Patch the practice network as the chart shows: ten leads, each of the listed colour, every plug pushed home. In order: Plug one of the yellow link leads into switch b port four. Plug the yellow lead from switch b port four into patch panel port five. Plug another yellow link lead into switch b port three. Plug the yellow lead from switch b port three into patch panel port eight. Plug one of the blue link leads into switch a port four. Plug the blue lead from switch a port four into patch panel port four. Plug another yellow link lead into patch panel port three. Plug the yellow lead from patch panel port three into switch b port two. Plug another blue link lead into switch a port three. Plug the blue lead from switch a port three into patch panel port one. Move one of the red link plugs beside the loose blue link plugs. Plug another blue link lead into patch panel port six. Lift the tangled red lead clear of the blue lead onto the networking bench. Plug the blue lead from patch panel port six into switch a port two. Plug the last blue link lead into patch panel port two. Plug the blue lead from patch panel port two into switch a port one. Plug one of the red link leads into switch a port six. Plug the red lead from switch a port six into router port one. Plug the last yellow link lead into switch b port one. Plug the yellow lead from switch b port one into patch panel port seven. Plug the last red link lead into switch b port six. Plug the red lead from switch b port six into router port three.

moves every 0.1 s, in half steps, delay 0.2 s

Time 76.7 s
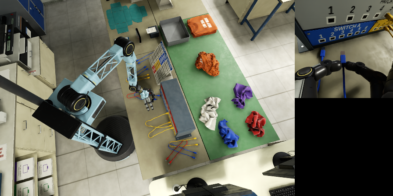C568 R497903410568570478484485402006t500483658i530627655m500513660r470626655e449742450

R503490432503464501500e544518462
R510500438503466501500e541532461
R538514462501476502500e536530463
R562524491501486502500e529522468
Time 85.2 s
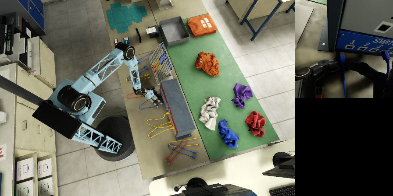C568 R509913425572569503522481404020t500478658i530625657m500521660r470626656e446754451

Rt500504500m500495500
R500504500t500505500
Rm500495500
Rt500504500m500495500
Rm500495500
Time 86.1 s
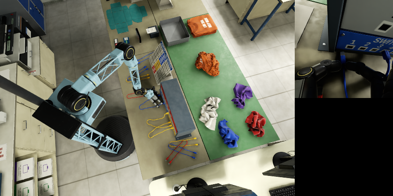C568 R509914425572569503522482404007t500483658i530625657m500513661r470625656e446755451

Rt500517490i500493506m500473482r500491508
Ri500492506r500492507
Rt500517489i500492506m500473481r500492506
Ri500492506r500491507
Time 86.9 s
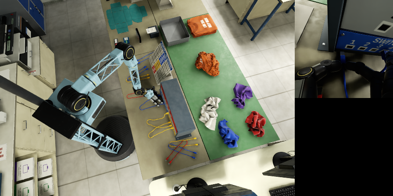C568 R509914425572569503522481404006t500483658i530612667m500513661r470612667e446755451

R491470500e496472506
R481452498i500492505e492456511
R474442492t500519488i500493504
R480456494
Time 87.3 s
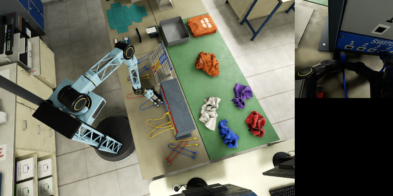C568 R507910425572569503522481404006t500483659i530604672m500512661r470609669e444750453

R489480496
R497498499t500518488i500497501
Rt500515491i500497501m500477486r500498501
Rt500512492i500505497m500481488r500506496
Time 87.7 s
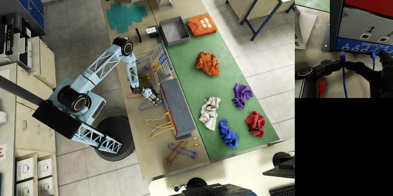C568 R504902424572569504523481404006t500483659i530599675m500512661r470608670e444744453

Ri500516491r500508494
Rr500510493
Ri500515490r500509493
Ri500514489r500509492
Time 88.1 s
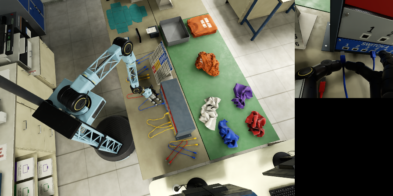C568 R504903424572569503523481404006t500483659i530603673m500512661r470612667e444744453

Ri500513489r500507493
Ri500510492r500505495
hold
hold
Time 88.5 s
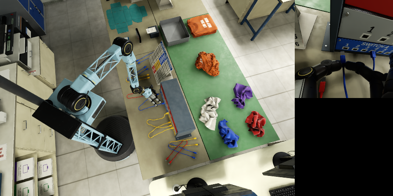C568 R504903424572569503523481404006t500483659i530623658m500512662r470620661e444744453

hold
R498484477
R497468453500502500500
R499452428500504500500
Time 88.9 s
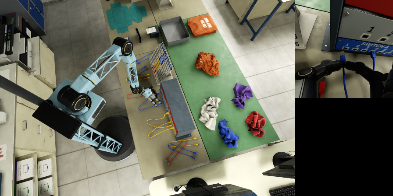C568 R504902424572569504523481404006t500483659i530627655m500512661r470620661e444744453

R497448415501506502500e532460474
R496450407501506502500e539466466
R496452402500506500500e542470462
R497456400500508500500e545472459
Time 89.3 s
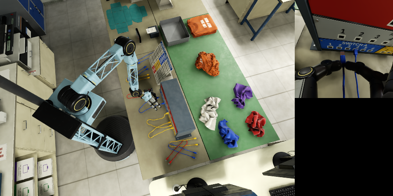C568 R503893409572570501520482404006t500483659i530627655m500512662r470620661e449738449

R496464398501508502500e545484454
R498468397501506502500e548490451
R506480400500506500500
R535502433500506500500
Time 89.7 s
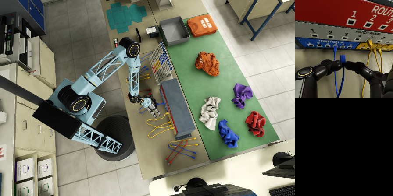C568 R503884388571570498515482403006t500483659i530627655m500512662r470621661e458732441

R562522473
R568524503
R556516511e506506493
R531504510
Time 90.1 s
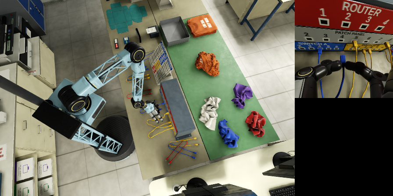C568 R511886377571570496512483402006t500483659i530627655m500512662r470621661e467733431

R511500504
hold
hold
R508500503
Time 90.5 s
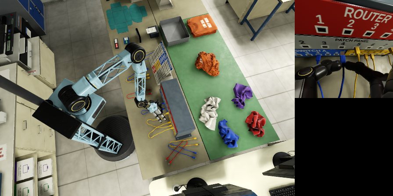C568 R517887378571571496512482402006t500483659i530627655m500512662r470621661e468734430

R518502505
R515502504
R507500501
hold
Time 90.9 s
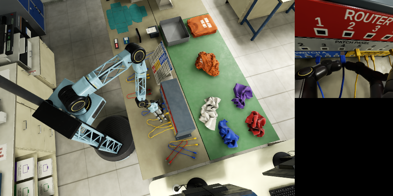C568 R519887379571571496512482402006t500483659i530627655m500512662r470621661e468734430

hold
hold
R503500501500502500500
R506500504
R507500506
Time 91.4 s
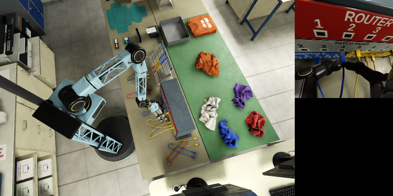C568 R519887379571571496512482402006t500483659i530627655m500512662r470621661e468733430

R506500504
R507500501
R507500501
hold
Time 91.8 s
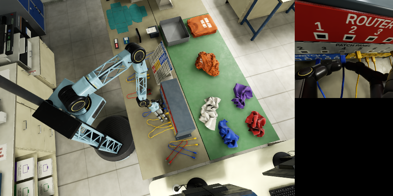C568 R521887380571570496511482402006t500483659i530627655m500512661r470621661e468733430

hold
hold
R509500500
R514500502
R520502506
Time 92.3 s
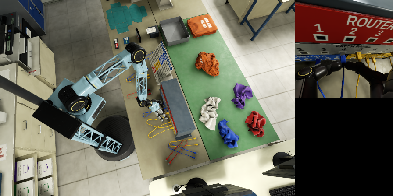C568 R521887380571571496512482402006t500483659i530627655m500512662r470621661e468733430

R523504507
R523504507
R523502507
hold
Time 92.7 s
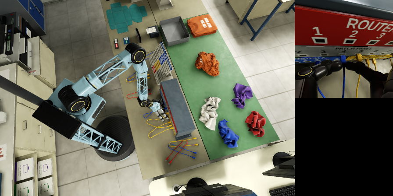C568 R523887380571571495511482402006t500484658i530627655m500514662r470621661e469733429

Rr500506495
hold
hold
R505502502t500506497m500489495r500501499
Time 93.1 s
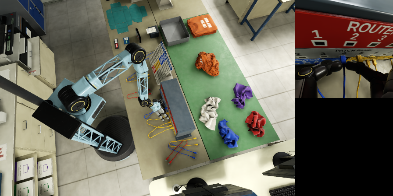C568 R524887380570571495511482402006t500484658i530627655m500514661r470621660e469733429

R498500501t500499500m500499500r500497502
R497500499500500500500m500501500
R495500498
R480492496t500499500m500502500e492498511
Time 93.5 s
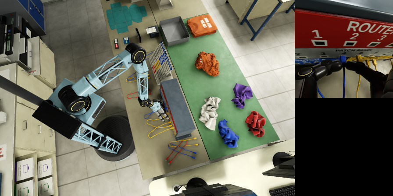C568 R524887380571570495511482402006t500483658i530627655m500513662r470620661e469733429

R462484498t500498500m500502500r500505496
R441478517500498500500t500495500m500506500
R430478540500494500500t500494500i500499501m500507499r500507494
R436484570502490499500t500496500m500505499e450486554
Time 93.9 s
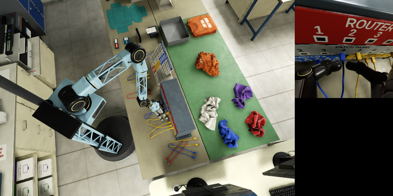C568 R519885380571571495511482402010t500482658i530627655m500515662r470618663e466731432

R447496594502490499500i500498501m500502499r500504497
R456506609502488499500
R461508609500488500500
R462512606500488500500i500501500
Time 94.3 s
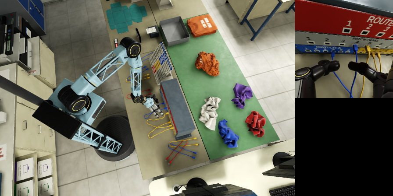C568 R506883396571571501518483403020t500478658i530624657m500521660r470622659e456728443

R463516608502488499500r500501499e438506551
R461518609502488499500e435510550
R462518606502488499500e434508549
R462518606502488499500e440506542
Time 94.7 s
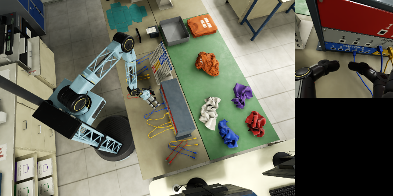C568 R498886418571570507526484405020t500477658i530625656m500521660r470624657e443729453

R462520606500488500500e444508535
R463520608500488500500e443510534
R462522606502488499500e441510534
R459524606503488501500e444514531
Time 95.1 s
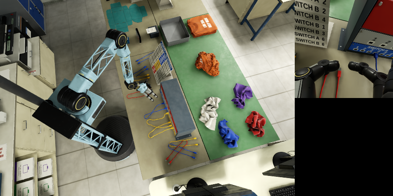C568 R490890440570570513534484407020t500477658i530625657m500521660r470624657e431730461

R461528605503488501500
R464530606502490499500
R465536599500490500500
R470542581500490500500
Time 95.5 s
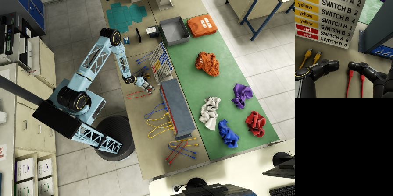C568 R483894459569570519540485410020t500477658i530625657m500521660r470624657e422733466

R479542559
R489528529503496501500
hold
R499500498
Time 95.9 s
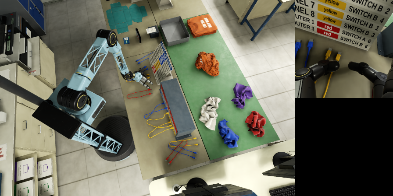C568 R477902476568570523545485412020t500477658i530625657m500521660r470624657e414740469

hold
R501502502500500500500
R509512505500508500500
R516524510500516500500e485526505
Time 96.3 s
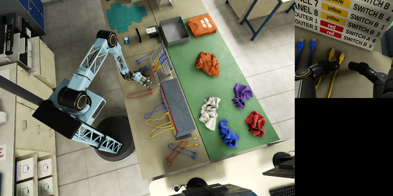C568 R476903478567570524546486412020t500477658i530625657m500521660r470624657e414742469

R518532514500518500500e483536506
R516534515498516501500e484536503
R512532507498512501500
R509524505500506500500
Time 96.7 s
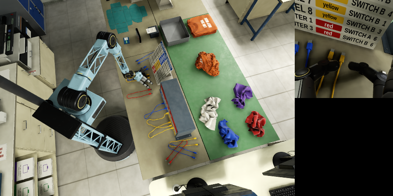C568 R479909480569570518538486408020t500477658i530625657m500521660r470625657e412748470

R502518499
hold
hold
hold
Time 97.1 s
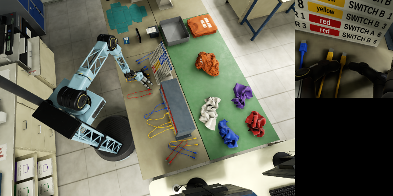C568 R481913481570570515534486407019t500478657i530625657m500521660r470625657e411751470

R502502495t500499501
R504502489
R507500486
R508500483
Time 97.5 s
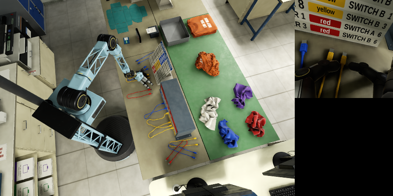C568 R481913481570570515534486407020t500477658i530625657m500521660r470625657e412751470

R508502483
R508504483
R505506487
R503508492
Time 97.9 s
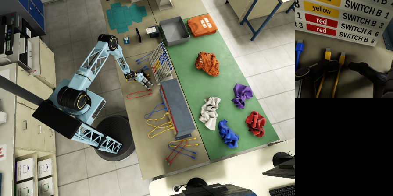C568 R482913478570570515534486407021t500477658i530625657m500521660r470624657e414751469

hold
Rt500501500
hold
Rt500502500
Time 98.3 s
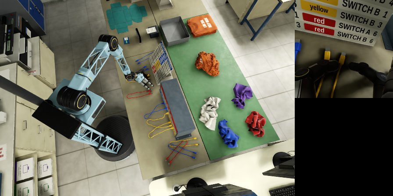C568 R482913477570570515534486407021t500476658i530625657m500521660r470625656e414751469

hold
Rr500499501
R501498497t500502500
R502494499500500500500
R503494505
R500500509
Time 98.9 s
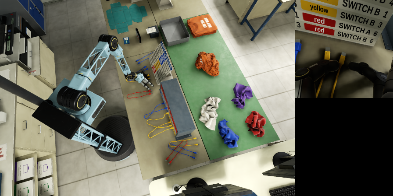C568 R482913477570570515534486407020t500477658i530625657m500521660r470625657e415751469

R499506507
R499512503
Rt500499500
hold
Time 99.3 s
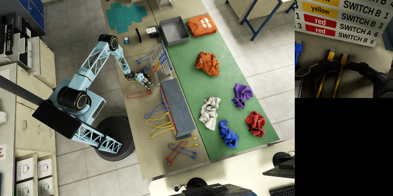C568 R482913478570570515534487407018t500479658i530625657m500521660r470624657e414751469

Rt500497501
hold
Rt500500502m500498500
R500504500t500503502m500495500
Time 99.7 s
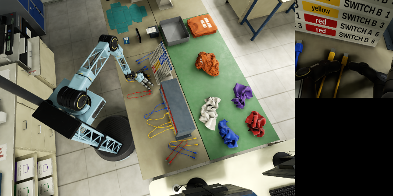C568 R482913478570570516534487407018t500479657i530625657m500521660r470624657e415751469

R500502500t500504501m500495500
Rt500504501m500495500
Rm500495500
Rt500503500m500495499
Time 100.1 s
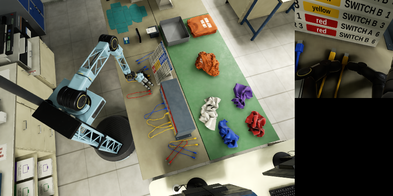C568 R482913479570570516534487407010t500482658i530625657m500516660r470624657e414751469

Rt500499500m500499499
Rt500506497i500498502m500489494r500497503
R501500497t500512493i500494505m500479487r500493506
R496484495t500517490i500492507m500474482r500493506
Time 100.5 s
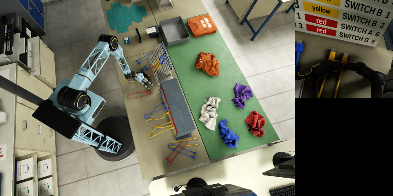C568 R482913479570570516534487407008t500483658i530625657m500514660r470624658e414751469

R488464494i500492506m500474483r500492506
R479446492t500516490i500492506m500476485r500492506e483446510
R473444490t500513492i500492506m500481489r500492506
R481464493t500512492i500492505m500483490r500492505
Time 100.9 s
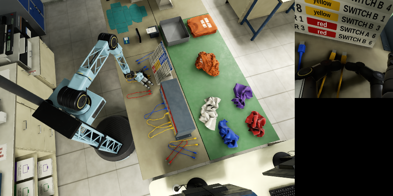C568 R480907477570570516534487407006t500483659i530615665m500512660r470615665e413745470

R495482498t500514491i500492505m500480488r500492505
Rt500516490i500493504m500478486r500493504
Rt500512492i500492505m500483490r500492505
Rt500511493i500510493m500485491r500510493
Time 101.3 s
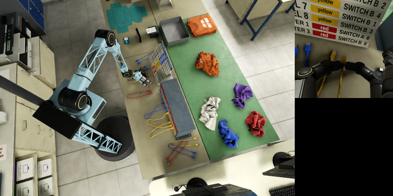C568 R478902477570570515534487407006t500483659i530606671m500512660r470605671e411740470

Ri500515490r500515490
Rr500515490
Ri500513489r500514489
Ri500509492r500509492
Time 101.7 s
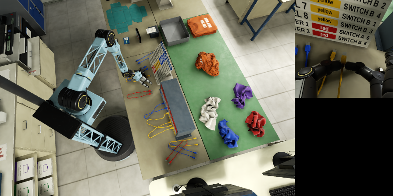C568 R478902477570570515534486407006t500483659i530615665m500512660r470614666e411740470

hold
Rr500505495
hold
hold
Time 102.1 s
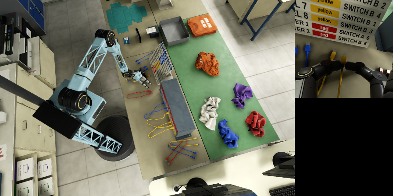C568 R478902477570570515534486407006t500483659i530625656m500512660r470623658e411740470

hold
R500482476503502501500
R498462450504504500500
R498444426505506502500
R497438418505506502500
R498432412505506502500
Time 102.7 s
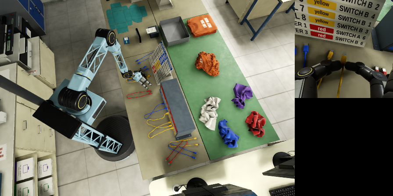C568 R477897470570570515532488406006t500483659i530625656m500512660r470624658e416734468

R499432408505506502500e536438478
R502432406505506502500
R504438405505506502500
R515454400
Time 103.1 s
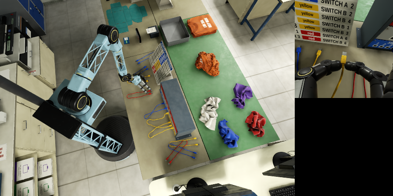C568 R477885454569570515529492405006t500483659i530625656m500512660r470624658e422724465

R526464397503502501500
R536482394503500501500
R541496394503498501500e577518453
R544506393501498502500e576528451
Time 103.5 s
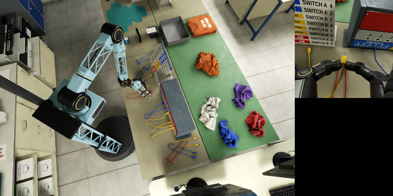C568 R479875434569571515526495404006t500483659i530625656m500512660r470624658e433716457

R543512394501498502500e577532448
R543514394501498502500e576538444
R544520395501498502500
R545528399501498502500
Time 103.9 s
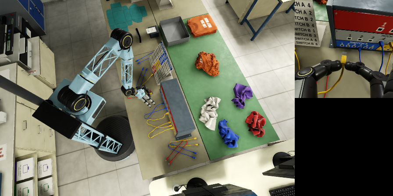C568 R489876410568571517528496404006t500483659i530625656m500512660r470624657e453723444

R550534408e567552435
R562540440e549542450
R577540477e532528465
R575530504500500500500e518514478
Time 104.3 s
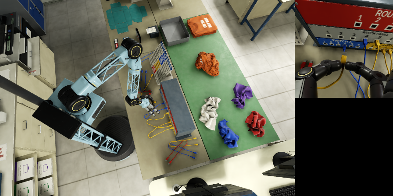C568 R499882390567572518529497404006t500483659i530626656m500512660r470624657e466733432

R558516510e508502489
R533504509e503494496
Re500496500
hold
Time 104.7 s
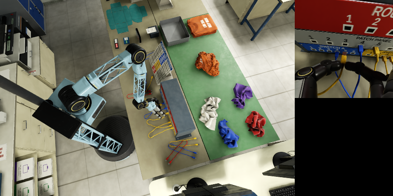C568 R513887390567572518529498404006t500483659i530626656m500512660r470624657e469734429

hold
hold
hold
hold
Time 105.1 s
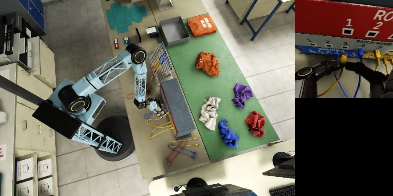C568 R514887391567572518529497404006t500483659i530626656m500512660r470624657e469734429

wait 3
R510500502503498501500
R520500504504498500500
hold
R504500500502498499500
hold
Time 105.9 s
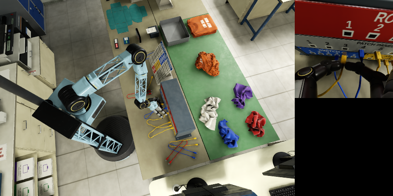C568 R516887391567572520530499405006t500483659i530626656m500512660r470624657e470734427

R500500500
hold
hold
hold
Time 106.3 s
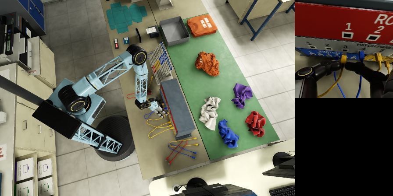C568 R516887391567571521530499405006t500483659i530626656m500512660r470624657e470734427

hold
hold
hold
R502500499
R504498500
